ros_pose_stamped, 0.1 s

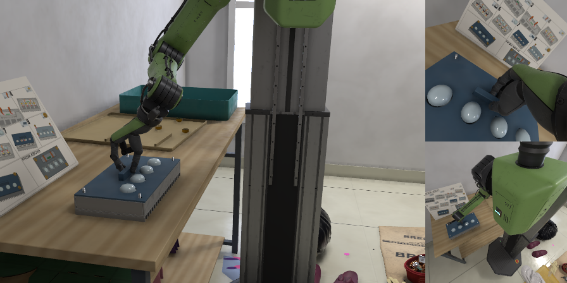R 259 -427 69, 1 3 -100, -14 -99 -3, 8, tips 15 34 124, 25 56 125, 7 57 125, -10 38 58. Base. Camera 1313 -131 461, -96 -7 -28, -8 100 2
pose: {position: {x: 0.2588, y: -0.4272, z: 0.0686}, orientation: {x: -0.997, y: 0.070, z: -0.003, w: 0.014}}
gripper: {position: 0.0082}
thumb: {thumb_x: 0.0153, thumb_y: 0.0335, thumb_z: 0.1243}
index: {index_x: 0.0245, index_y: 0.0565, index_z: 0.1254}
middle: {middle_x: 0.0069, middle_y: 0.0570, middle_z: 0.1254}
ring: {ring_x: -0.0099, ring_y: 0.0382, ring_z: 0.0583}
base: {forward: 0.0000, left: 0.0000, turn_left: 0.000}

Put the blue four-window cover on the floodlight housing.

pose: {position: {x: 0.2591, y: -0.4260, z: 0.0654}, orientation: {x: -0.997, y: 0.069, z: -0.003, w: 0.013}}
gripper: {position: 0.0000}
thumb: {thumb_x: 0.0163, thumb_y: 0.0400, thumb_z: 0.1223}
index: {index_x: 0.0236, index_y: 0.0530, index_z: 0.1249}
middle: {middle_x: 0.0064, middle_y: 0.0535, middle_z: 0.1239}
ring: {ring_x: -0.0099, ring_y: 0.0381, ring_z: 0.0583}
base: {forward: 0.0000, left: 0.0000, turn_left: 0.001}
